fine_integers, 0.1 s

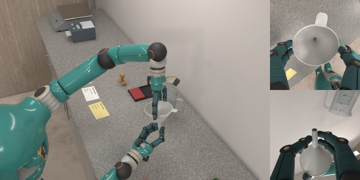R 581 292 1076, 33 92 23, -90 38 -20, 10, tips 0 -14 145, 12 12 146, -12 13 147. L 568 309 1176, 13 -14 -98, 7 -99 15, 110, tips 0 67 145, 12 -60 146, -12 -61 147. Camera 779 -524 1914, -28 74 -61, 93 36 1
58066,29222,107638,-9132,10434,8556,1002,0,-1443,14488,1151,1188,14645,-1151,1349,14678,56796,30926,117641,29914,1127,1939,11011,0,6687,14533,1151,-5987,14643,-1151,-6080,14661

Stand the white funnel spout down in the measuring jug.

58067,29219,107637,-9129,10431,8558,58,0,368,13682,1151,-249,14000,-1152,-316,13917,56796,30914,117648,29909,1125,1941,9128,0,4851,14771,1151,-4717,14769,-1151,-4598,14777
